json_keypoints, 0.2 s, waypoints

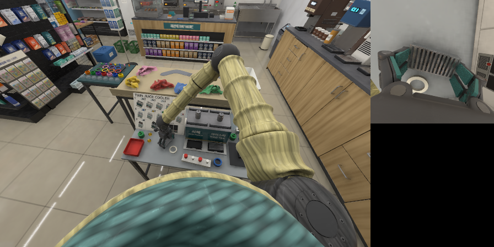R 642 -74 22, 0 0 -100, 56 -83 0, 99. Base. Head -21 50. Camera 122 -28 849, 60 -23 -77, -35 -94 0
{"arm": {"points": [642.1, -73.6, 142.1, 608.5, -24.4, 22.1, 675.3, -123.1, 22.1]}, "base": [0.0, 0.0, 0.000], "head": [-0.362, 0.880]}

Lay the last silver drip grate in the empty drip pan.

{"arm": {"points": [641.1, -73.9, 145.2, 610.9, -29.1, 25.2, 670.9, -118.9, 25.2]}, "head": [-0.360, 0.880]}
